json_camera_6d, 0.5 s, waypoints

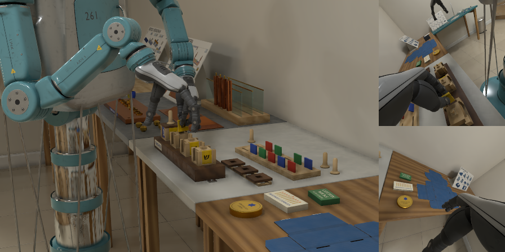R -38 -7 1370, 3 97 23, 89 8 -44, 96, tips 15 -12 123, 21 106 124, 4 106 125. L -19 -15 1920, -14 97 20, -45 -24 86, 1, tips 15 -38 124, 21 -53 126, 4 -54 125. Base. Camera 553, -3 -97 -23
{"right": {"position": [-0.038, -0.007, 1.370], "rotation": [0.449, -0.222, 0.866, 0.893, 0.079, -0.443], "gripper": 0.096, "thumb": [0.015, -0.012, 0.123], "index": [0.021, 0.106, 0.124], "middle": [0.004, 0.106, 0.125]}, "left": {"position": [-0.019, -0.015, 1.920], "rotation": [-0.883, -0.035, -0.468, -0.447, -0.244, 0.861], "gripper": 0.001, "thumb": [0.015, -0.038, 0.124], "index": [0.021, -0.053, 0.126], "middle": [0.004, -0.054, 0.125]}, "base": [0.000, 0.000, 0.000]}

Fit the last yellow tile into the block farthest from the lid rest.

{"right": {"position": [-0.038, -0.007, 1.370], "rotation": [0.448, -0.222, 0.866, 0.893, 0.079, -0.443], "gripper": 0.096, "thumb": [0.015, -0.012, 0.123], "index": [0.021, 0.106, 0.124], "middle": [0.004, 0.106, 0.125]}, "left": {"position": [-0.022, -0.016, 1.922], "rotation": [-0.921, -0.026, -0.389, -0.381, -0.152, 0.912], "gripper": 0.000, "thumb": [0.016, -0.049, 0.120], "index": [0.020, -0.046, 0.123], "middle": [0.004, -0.050, 0.123]}, "base": [0.000, 0.000, -0.001]}
